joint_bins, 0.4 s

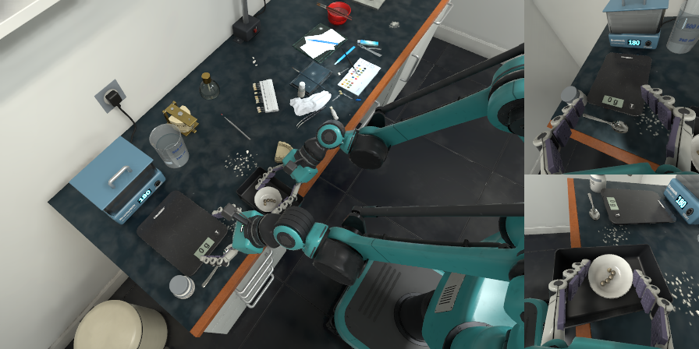R joints -13 50 145 43 65 115, 645 119 35, 28 69 -67, 93 -37 0, 78. L joints 6 30 144 157 -44 31, 675 314 124, 68 35 -64, 45 -89 -1, 102. Torso joints 82. Camera 415 401 887, 30 -34 -89, -80 -60 -4

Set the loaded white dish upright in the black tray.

128 128 128 128 128 128 194 128 128 128 128 128 128 223 128
